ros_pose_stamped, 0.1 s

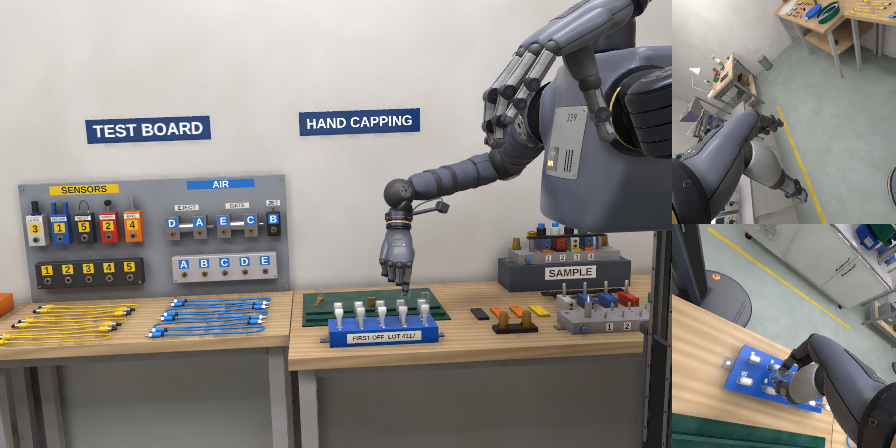R 331 -378 116, -4 -25 -97, 19 95 -26, 1, tips 15 34 124, 16 57 125, 7 45 63, -10 43 56, -22 42 51. L 291 365 485, 0 0 -100, -100 0 0, 96, tips 15 12 123, 21 -106 124, 4 -106 125, -13 -107 122, -28 -104 102. Base. Camera 539 986 505, -4 -99 -17, -100 4 -4
right_pose: {position: {x: 0.3309, y: -0.3781, z: 0.1163}, orientation: {x: -0.097, y: -0.987, z: 0.129, w: 0.006}}
right_gripper: {position: 0.0014}
right_thumb: {thumb_x: 0.0151, thumb_y: 0.0343, thumb_z: 0.1242}
right_index: {index_x: 0.0162, index_y: 0.0566, index_z: 0.1254}
right_middle: {middle_x: 0.0066, middle_y: 0.0448, middle_z: 0.0628}
right_ring: {ring_x: -0.0099, ring_y: 0.0431, ring_z: 0.0558}
right_little: {little_x: -0.0218, little_y: 0.0419, little_z: 0.0511}
left_pose: {position: {x: 0.2915, y: 0.3654, z: 0.4851}, orientation: {x: -0.707, y: 0.707, z: 0.000, w: 0.001}}
left_gripper: {position: 0.0960}
left_thumb: {thumb_x: 0.0150, thumb_y: 0.0120, thumb_z: 0.1231}
left_index: {index_x: 0.0211, index_y: -0.1057, index_z: 0.1242}
left_middle: {middle_x: 0.0040, middle_y: -0.1062, middle_z: 0.1253}
left_ring: {ring_x: -0.0126, ring_y: -0.1069, ring_z: 0.1215}
left_little: {little_x: -0.0282, little_y: -0.1044, little_z: 0.1022}
base: {forward: 0.0000, left: 0.0000, turn_left: 0.000}

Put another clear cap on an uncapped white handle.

right_pose: {position: {x: 0.3380, y: -0.3578, z: 0.1153}, orientation: {x: -0.018, y: -0.990, z: 0.138, w: 0.005}}
right_gripper: {position: 0.0000}
right_thumb: {thumb_x: 0.0161, thumb_y: 0.0435, thumb_z: 0.1214}
right_index: {index_x: 0.0180, index_y: 0.0475, index_z: 0.1224}
right_middle: {middle_x: 0.0066, middle_y: 0.0448, middle_z: 0.0627}
right_ring: {ring_x: -0.0100, ring_y: 0.0434, ring_z: 0.0555}
right_little: {little_x: -0.0214, little_y: 0.0420, little_z: 0.0512}
left_pose: {position: {x: 0.2914, y: 0.3653, z: 0.4851}, orientation: {x: -0.707, y: 0.707, z: 0.000, w: 0.000}}
